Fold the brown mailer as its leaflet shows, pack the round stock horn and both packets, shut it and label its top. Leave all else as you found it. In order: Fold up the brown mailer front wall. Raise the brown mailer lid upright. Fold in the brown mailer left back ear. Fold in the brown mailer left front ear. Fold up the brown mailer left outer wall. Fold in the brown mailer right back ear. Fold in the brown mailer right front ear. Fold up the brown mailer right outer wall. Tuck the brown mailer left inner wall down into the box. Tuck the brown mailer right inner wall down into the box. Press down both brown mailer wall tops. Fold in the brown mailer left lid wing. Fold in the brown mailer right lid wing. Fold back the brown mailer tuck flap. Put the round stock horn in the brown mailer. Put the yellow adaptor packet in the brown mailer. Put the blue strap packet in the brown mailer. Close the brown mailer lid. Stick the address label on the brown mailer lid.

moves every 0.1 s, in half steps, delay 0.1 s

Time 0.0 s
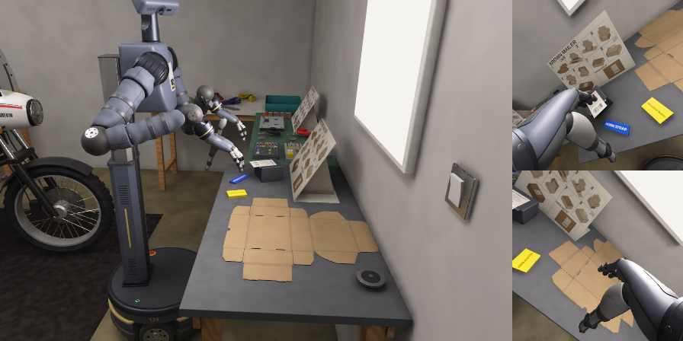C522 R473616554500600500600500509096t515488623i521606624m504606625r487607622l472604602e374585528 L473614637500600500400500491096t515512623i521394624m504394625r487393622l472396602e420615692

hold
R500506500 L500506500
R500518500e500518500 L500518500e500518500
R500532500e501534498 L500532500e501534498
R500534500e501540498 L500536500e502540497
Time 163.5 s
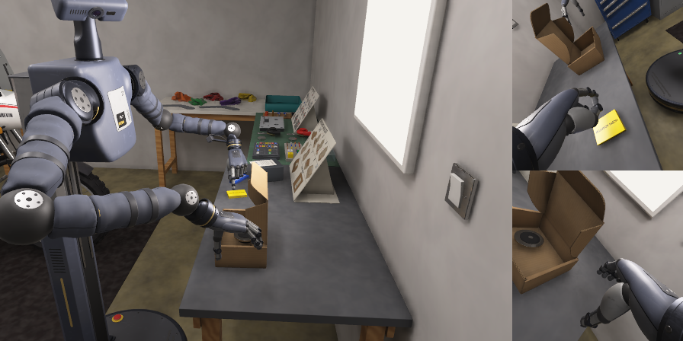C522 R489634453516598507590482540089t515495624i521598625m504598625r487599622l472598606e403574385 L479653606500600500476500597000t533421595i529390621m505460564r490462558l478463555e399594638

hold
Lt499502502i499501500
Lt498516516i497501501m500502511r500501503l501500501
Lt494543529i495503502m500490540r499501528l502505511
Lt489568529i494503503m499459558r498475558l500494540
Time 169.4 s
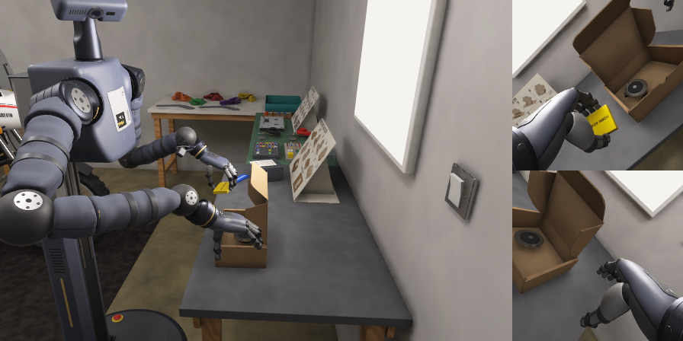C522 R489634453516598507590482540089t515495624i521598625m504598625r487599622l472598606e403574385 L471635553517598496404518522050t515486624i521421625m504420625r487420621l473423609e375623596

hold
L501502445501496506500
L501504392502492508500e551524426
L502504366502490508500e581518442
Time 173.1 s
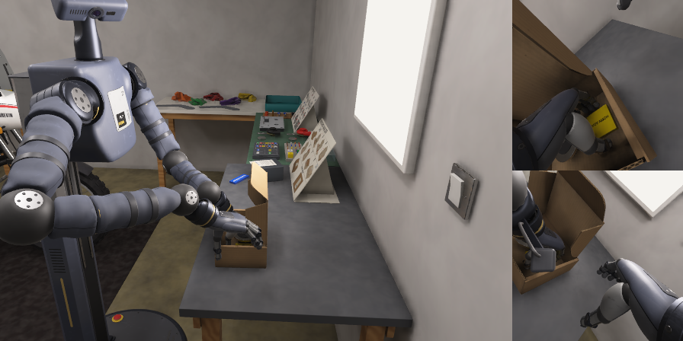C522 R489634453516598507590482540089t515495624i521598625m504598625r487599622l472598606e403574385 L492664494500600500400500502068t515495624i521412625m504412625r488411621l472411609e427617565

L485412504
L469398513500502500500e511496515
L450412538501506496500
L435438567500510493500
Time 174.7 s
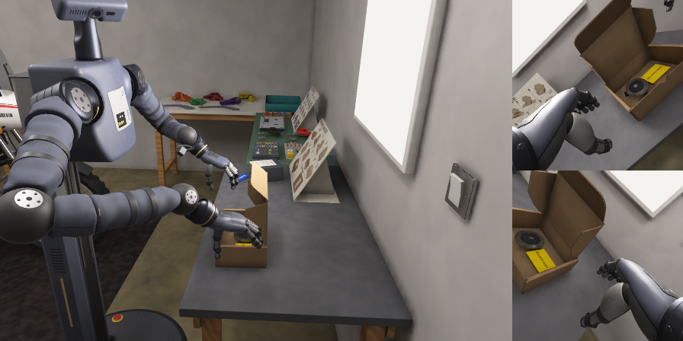C522 R489633454516598507590482540089t515495624i521598625m504598625r487599622l472598606e403574385 L471635554517599495404517523068t515495624i521412625m504412625r488411621l473413610e403598634

hold
hold
hold
L502502501
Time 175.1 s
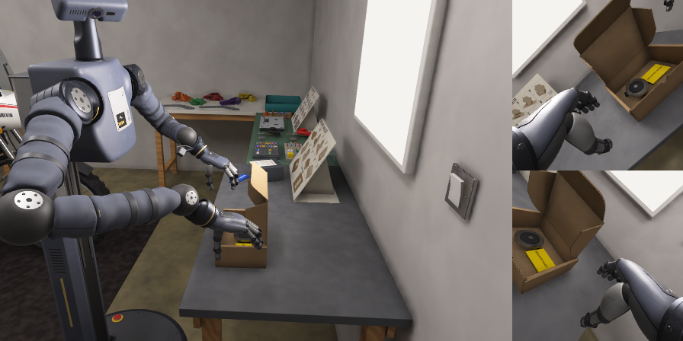C522 R489634453516598507590482540089t515495624i521598625m504598625r487599622l472598606e403574385 L471635553517598496404518523068t515495624i521412625m504412625r488411621l473413610e403599633

L502502501
hold
hold
L499500502
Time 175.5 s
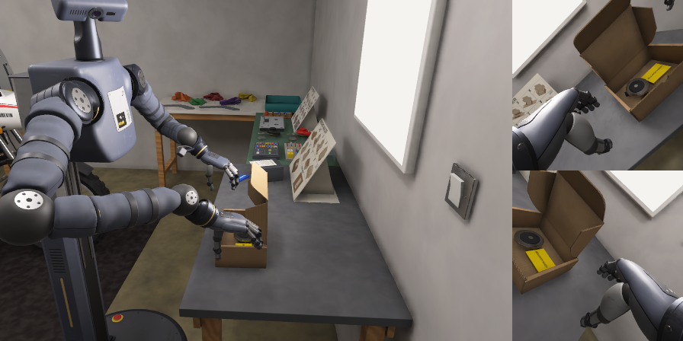C522 R489634453516598507590482540089t515495624i521598625m504598625r487599622l472598606e403574385 L471635553517598496404518523068t515495624i521412625m504412625r488411621l473413610e403598634

L501502506502500501500
L505510513505500503500
L511518527510502507500e497500501
L515526542514504512500e490502500
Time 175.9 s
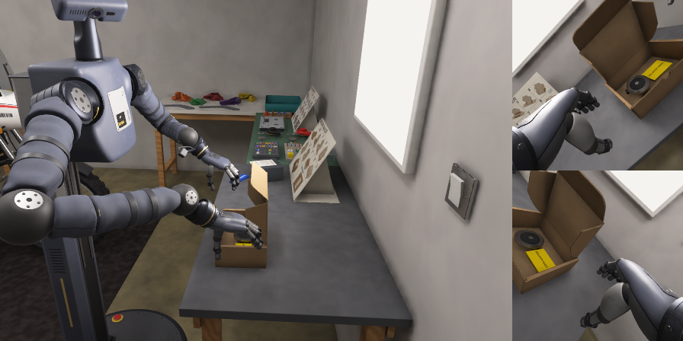C522 R489634453516598507590482540089t515495624i521598625m504598625r487599622l472598606e403574385 L472636555516599498404516523068t515495624i521412625m504412625r488411621l473413610e403598634

L519534557519504515500e487502501
L522538571519506518500e488498504
L520540584520508521500e485498504
L519538596517510524500e482498505
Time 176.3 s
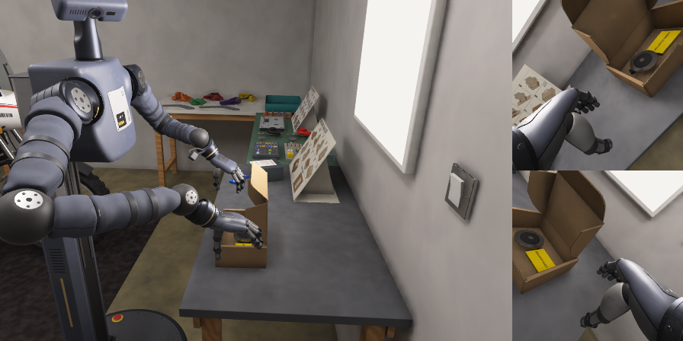C522 R489634453516598507590482540089t515495624i521598625m504598625r487599622l472598606e403574385 L476644569504599511404501528068t515495624i521412625m504412625r488411621l473413610e401598634

L517536603514512526500e481496506
L512530610509514526500e481494506
L508522612504514522500e478494507
L505514613499514519500e478494507
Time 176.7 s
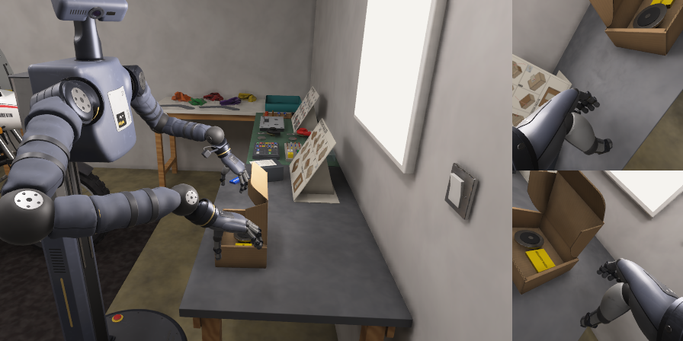C522 R489634453516598507590482540089t515495624i521598625m504598625r487599622l472598606e403574385 L478651592487597520409480536068t515495624i521412625m504412625r488411621l473413610e397597636

L502506610493516514500e478494507
L500498607487516508500e477494509
L500492602484514501500e478492507
L499486597485512494500e479492505
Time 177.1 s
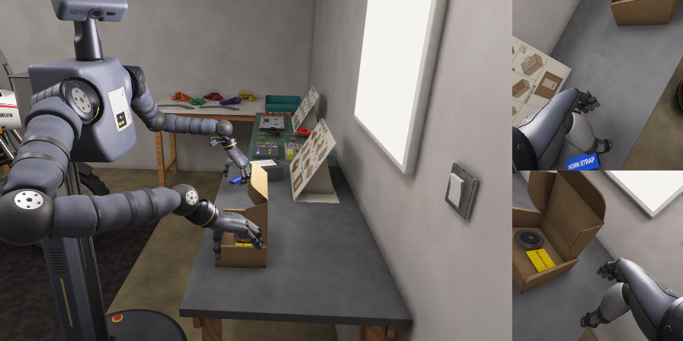C522 R489634453516598507590482540089t515495624i521598625m504598625r487599622l472598606e403574385 L479652615480597515415475547068t515495624i521412625m504412625r488411621l473413610e392596637

L498480588485512490500e481492506
L499478579486510485500e483492508
L500476570487508484500e487494505
L499476562491506484500
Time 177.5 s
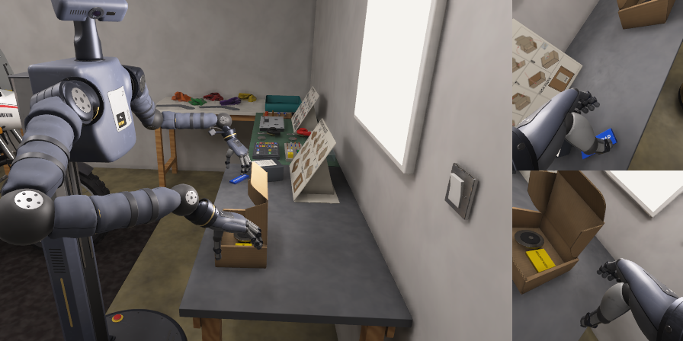C522 R489634453516598507590482540089t515495624i521598625m504598625r487599622l472598606e403574385 L479647633490599505418489556068t515495624i521412625m504412625r488411621l473413610e388594639

L498480549493504485500
L498484535495502489500
L498490521497500493500
hold
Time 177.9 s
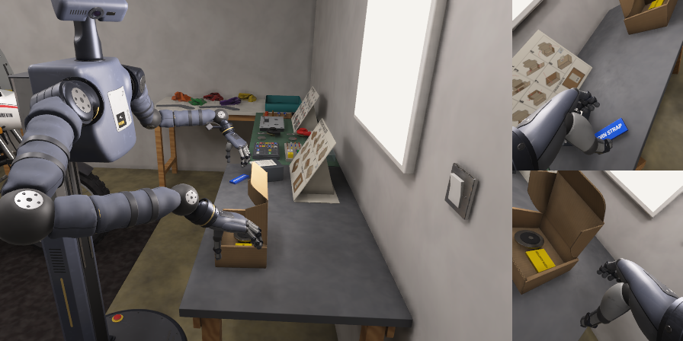C522 R489634453516598507590482540089t515495624i521598625m504598625r487599622l472598606e403574385 L479643642499600500419500558068t515495624i521412625m504412625r488411621l473413610e386593639

hold
hold
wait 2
L501498498
hold
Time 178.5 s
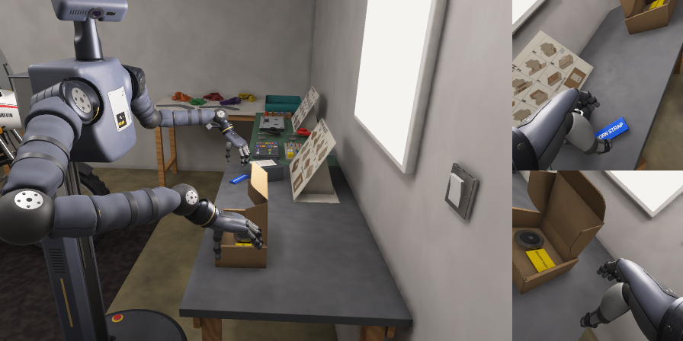C522 R489634453516598507590482540089t515495624i521598625m504598625r487599622l472598606e403574385 L479643643500600500419500558068t515495624i521412625m504412625r488411621l473413610e385593639

hold
hold
L500522500t500494500i500505500m500505500r500505500l499501500
L500544500l499501500
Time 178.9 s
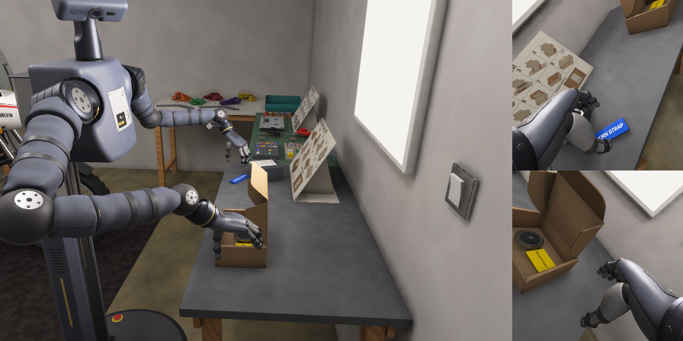C522 R489634453516598507590482540089t515495624i521598625m504598625r487599622l472598606e403574385 L479643643500600500419500558068t515495624i521412625m504412625r488411621l473413610e386593639

L500554500501502498500t500498500i500501500m500501500r500505500l499501499
L500552500t500494500i500502500m500501500l499499499
L500550500t499500500i500501500l499495498
L501546498t500495500i500503500m500502500l499497498
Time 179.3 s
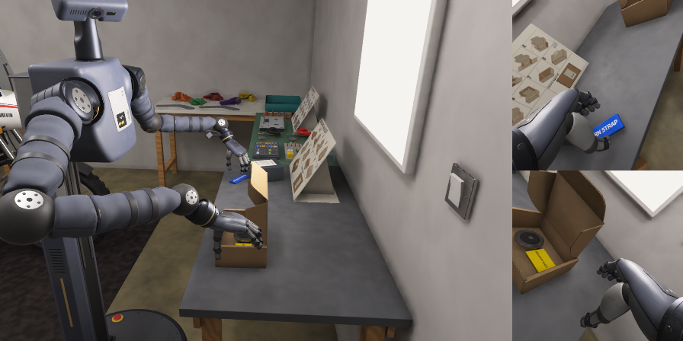C522 R489634453516598507590482540089t515495624i521598625m504598625r487599622l472598606e403574385 L479655643500600500419500559058t515489624i521416625m504415625r488416621l473418611e387597637

L501538498t500501500i500501500l499497498
L498532499
L500526500
L500524500
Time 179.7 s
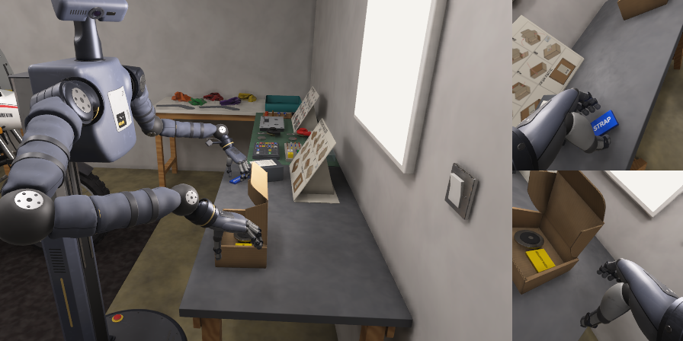C522 R489634453516598507590482540089t515495624i521598625m504598625r487599622l472598606e403574385 L479662643501600500419500559056t515488624i521418625m504417625r488416621l473418611e389600634

L498516499
hold
L500500500
hold
L500496500
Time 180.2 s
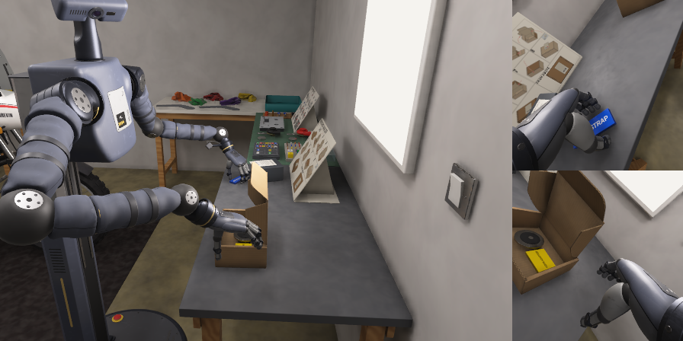C522 R489634453516598507590482540089t515495624i521598625m504598625r487599622l472598606e403574385 L479665642501600500419500559056t515489624i521418625m504417625r488416621l473418611e389601633

L500474500
L499448502
L500436500
L500434500
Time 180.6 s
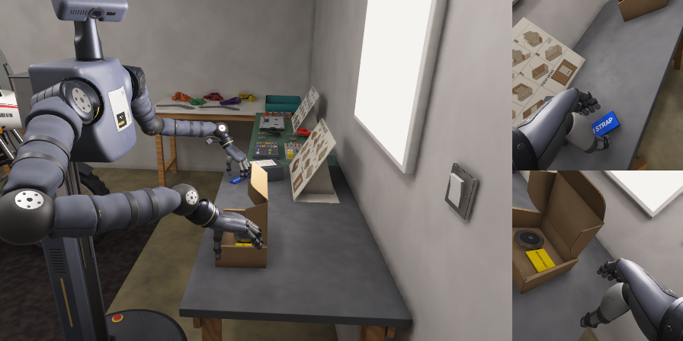C522 R489634453516598507590482540089t515495624i521598625m504598625r487599622l472598606e403574385 L479658643501600500419500559056t515489624i521418625m504417625r488416621l473418611e388599635

L500436500499498502500
L502438501500492500500
L499458502500476500500
L496476502500458500500
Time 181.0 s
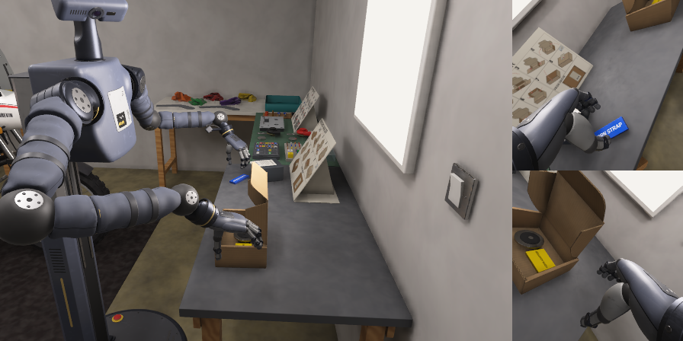C522 R489634453516598507590482540089t515495624i521598625m504598625r487599622l472598606e403574385 L480645643501600501416500555056t515489624i521418625m504417625r488416621l473418611e385594638

L494492501500448500500
L496498502500446500500
L498500503500446500500
L499500502500450500500
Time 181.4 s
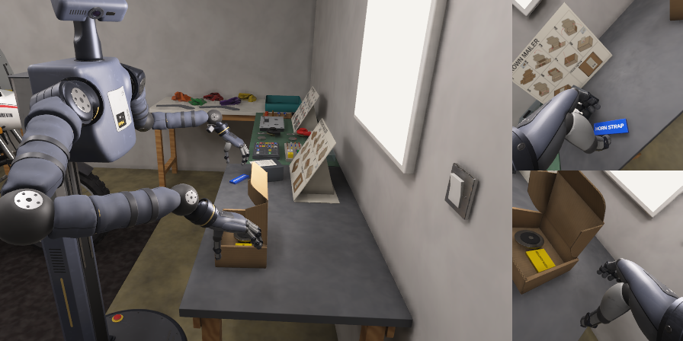C522 R489634453516598507590482540089t515495624i521598625m504598625r487599622l472598606e403574385 L478643643500600501402500521056t515489624i521418625m504417625r488416621l473418611e378596637

L497500501500468500500
hold
hold
hold
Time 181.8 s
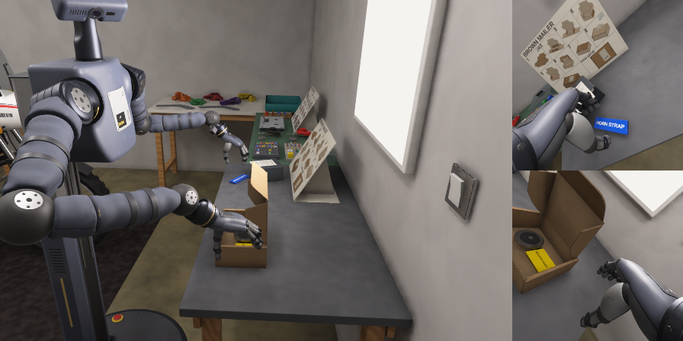C522 R489634453516598507590482540089t515495624i521598625m504598625r487599622l472598606e403574385 L478643643500600501400500502056t515489624i521418625m504417625r488416621l473418611e376599634

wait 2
L503500499500522500500
L503500499500544500500
L503500499500554500500
L504500498498556499500
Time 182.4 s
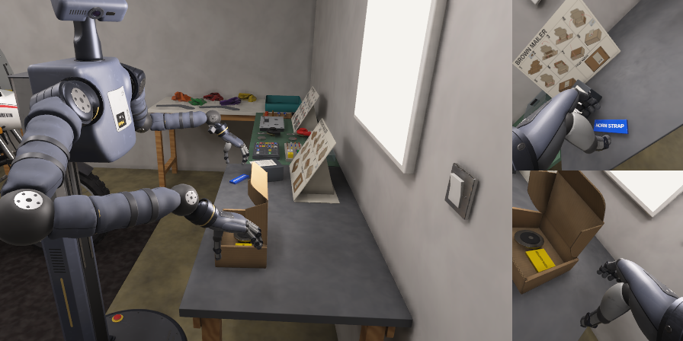C522 R489634453516598507590482540089t515495624i521598625m504598625r487599622l472598606e403574385 L478643643500600501402500517056t515489624i521418625m504417625r488416621l473418611e377596637

L504498498498556499500
L504498498500552500500
L503498499500532500500
hold
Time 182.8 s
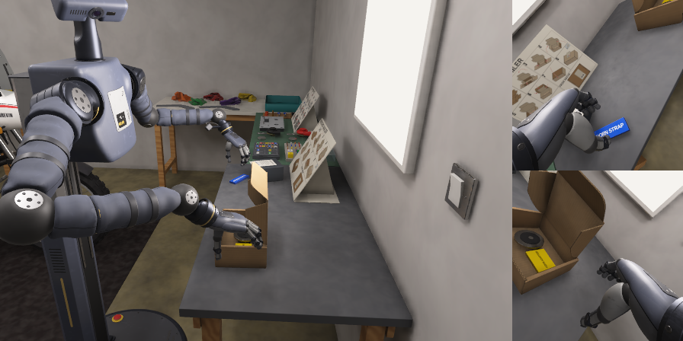C522 R489634453516598507590482540089t515495624i521598625m504598625r487599622l472598606e403574385 L479643643500600500416500554056t515489624i521418625m504417625r488416621l473418611e384591641

L497500501500502500500
L498500499
L500504500
L500522500
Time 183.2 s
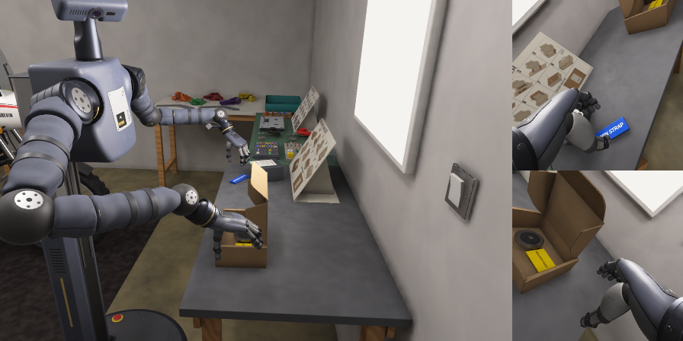C522 R489634453516598507590482540089t515495624i521598625m504598625r487599622l472598606e403574385 L479643643500600500419500559056t515489624i521418625m504417625r488416621l473418611e385591641

L500542500
L501552498
L502552501
L502550501
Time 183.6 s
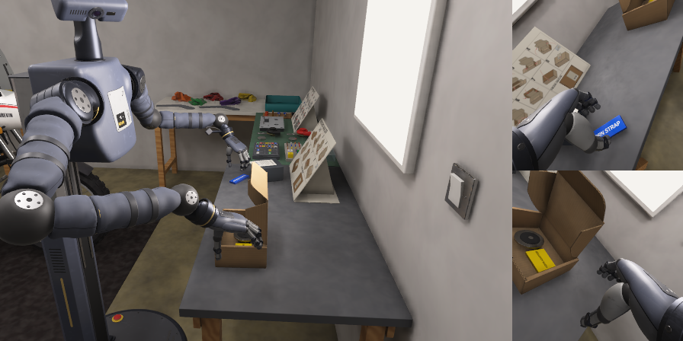C522 R489634453516598507590482540089t515495624i521598625m504598625r487599622l472598606e403574385 L479650643500600500419500559056t515489624i521418625m504417625r488416621l473418611e386594639

L500546500
L500538500
L498532499
L500526500
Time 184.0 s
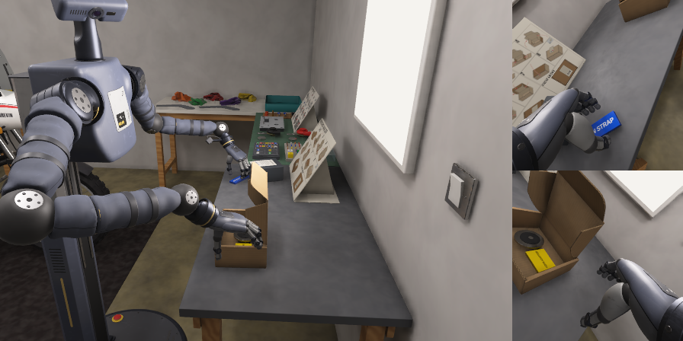C522 R489634453516598507590482540089t515495624i521598625m504598625r487599622l472598606e403574385 L479660643500600500419500559056t515489624i521418625m504417625r488416621l473418611e388598636

L500524500
L500516500
hold
L500500500
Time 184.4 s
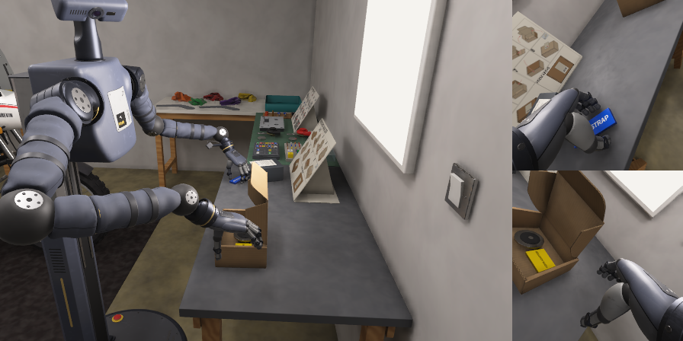C522 R489634453516598507590482540089t515495624i521598625m504598625r487599622l472598606e403574385 L480665643500600500419500559056t515489624i521418625m504417625r488416621l473418611e390600634

hold
L500496500
L500474500
L500448500
L500434500
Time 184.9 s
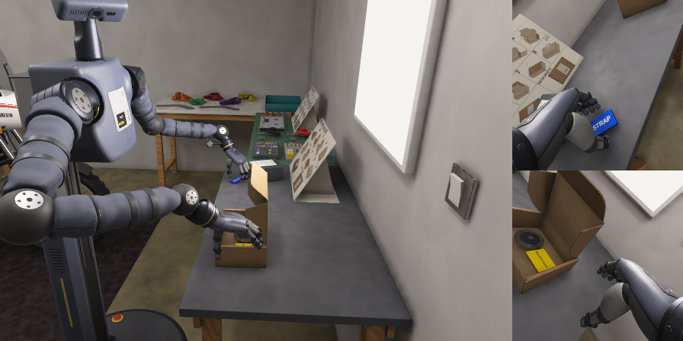C522 R489634453516598507590482540089t515495624i521598625m504598625r487599622l472598606e403574385 L480662643500600500419500559056t515489624i521418625m504417625r488416621l473418611e389599635

L500434500
L500434500500496500500
L499438502500490500500
L497458501499474502500
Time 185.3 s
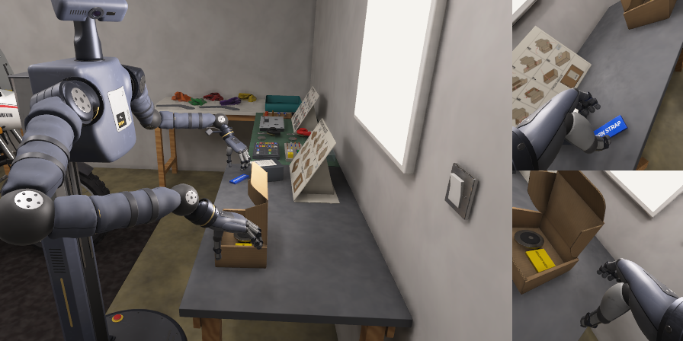C522 R489634453516598507590482540089t515495624i521598625m504598625r487599622l472598606e403574385 L480647643501600501418500557056t515489624i521418625m504417625r488416621l473418611e386594639

L497478501499456502500
L497494501500448500500
L496498502501446498500
L496500502500446500500
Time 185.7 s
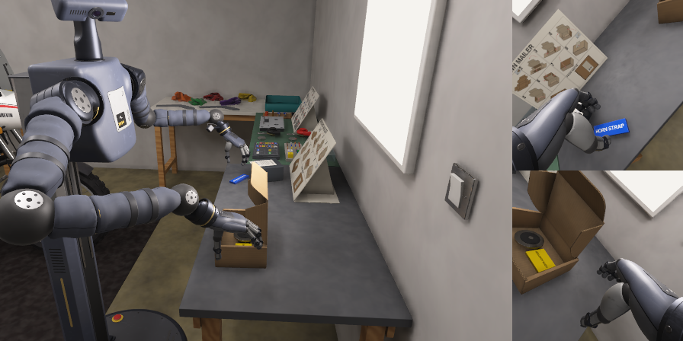C522 R489634453516598507590482540089t515495624i521598625m504598625r487599622l472598606e403574385 L479643643500600501404500529056t515489624i521418625m504417625r488416621l473418611e380592639

L497500501500450500500
L500500500500468500500
L500500500
L500500500500498500500
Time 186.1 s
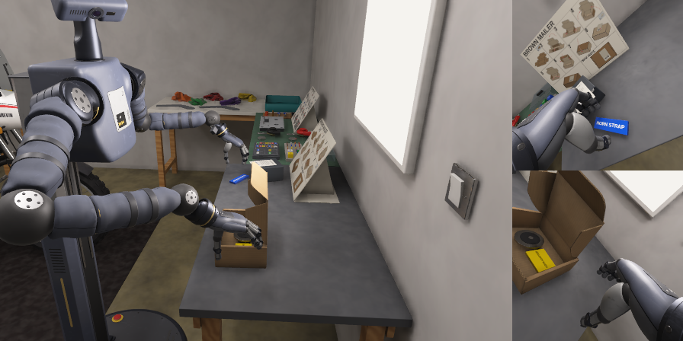C522 R489634453516598507590482540089t515495624i521598625m504598625r487599622l472598606e403574385 L479643643500600501400500500056t515489624i521418625m504417625r488416621l473418611e375596636

hold
hold
L500500500500524500500
L501500498500546500500
L503500499500556500500
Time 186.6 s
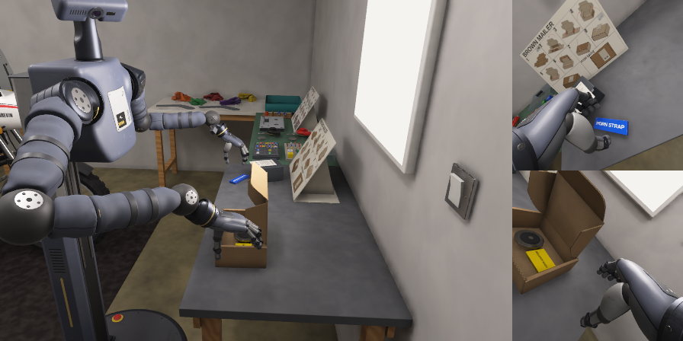C522 R489634453516598507590482540089t515495624i521598625m504598625r487599622l472598606e403574385 L478643643500600501400500506056t515489624i521418625m504417625r488416621l473418611e376595637

L504500498500556500500
L504500498500556500500
L502498497498554499500
L501498498498534499500
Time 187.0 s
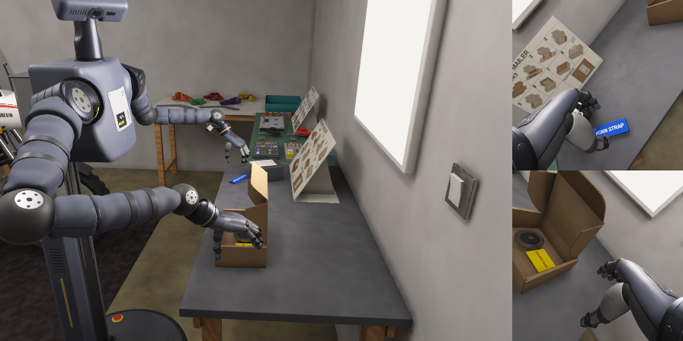C522 R489634453516598507590482540089t515495624i521598625m504598625r487599622l472598606e403574385 L479643643500600501411500546056t515489624i521418625m504417625r488416621l473418611e382590642

L500500500500512500500
hold
hold
hold
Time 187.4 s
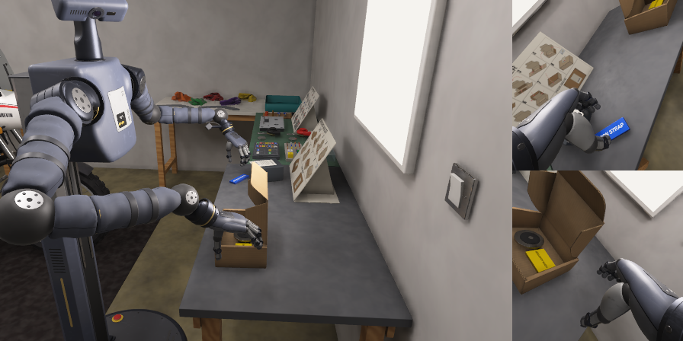C522 R489634453516598507590482540089t515495624i521598625m504598625r487599622l472598606e403574385 L479643643501600500419500559056t515489624i521418625m504417625r488416621l473418611e385589642

L500522500
L500544500
L500554500500498500500
L500552500
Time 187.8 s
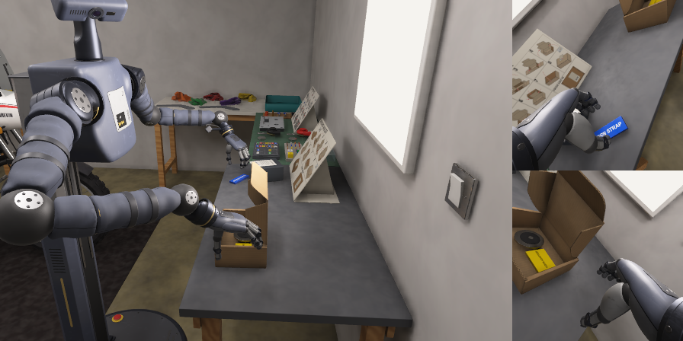C522 R489634453516598507590482540089t515495624i521598625m504598625r487599622l472598606e403574385 L479648643500600500419500559056t515489624i521418625m504417625r488416621l473418611e385591641

L497550501500498500500
L500546500
L500538500
L500530500
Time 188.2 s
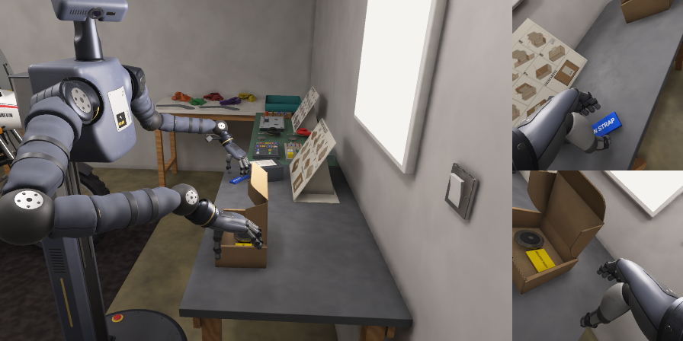C522 R489634453516598507590482540089t515495624i521598625m504598625r487599622l472598606e403574385 L479657643500600500418500557056t515489624i521418625m504417625r488416621l473418611e387596638

L500526500
L500524500
L500516500
hold
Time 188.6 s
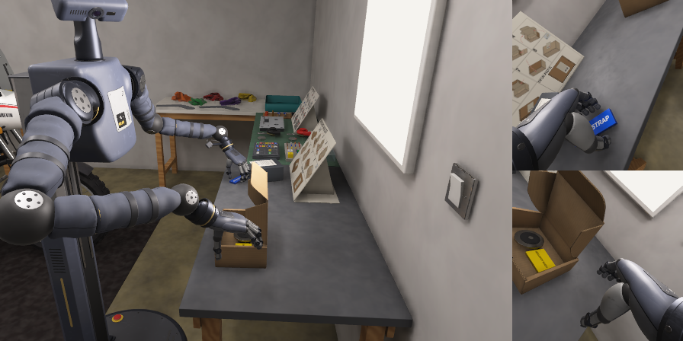C522 R489634453516598507590482540089t515495624i521598625m504598625r487599622l472598606e403574385 L479664643500600500418500557056t515489624i521418625m504417625r488416621l473418611e388598636

hold
hold
Lt500491500i500508500m500508500r500508500l499499498
Lt500488500i500512500m500512500r500512500l499503498
Lt500488500i500512500m500512500r500512500
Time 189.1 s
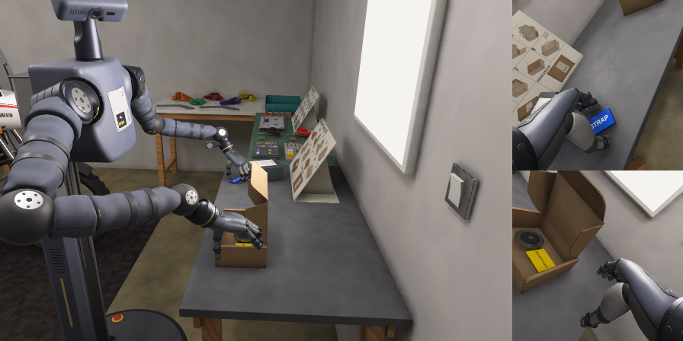C522 R489634453516598507590482540089t515495624i521598625m504598625r487599622l472598606e403574385 L479665643500600500418500557056t515489624i521418625m504417625r488417621l473418611e389598635

Lt500490500i500511500m500511500r500511500l500507499
Lt500498500i500502500m500501500r500506500l500510500
Lt500493498i500503499m500500499
Lt501487496i500505498m500501498
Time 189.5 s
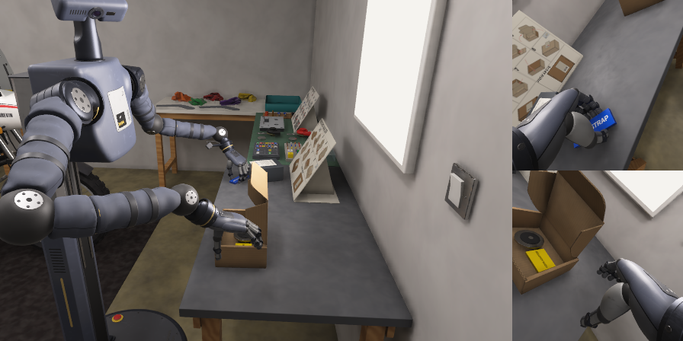C522 R489634453516598507590482540089t515495624i521598625m504598625r487599622l472598606e403574385 L479665643500600500418500557032t515478625i521431626m504431626r488432622l472426609e389598635

hold
Lt500487497i500508498m500504499l500503500
Lt500488498
L500490500
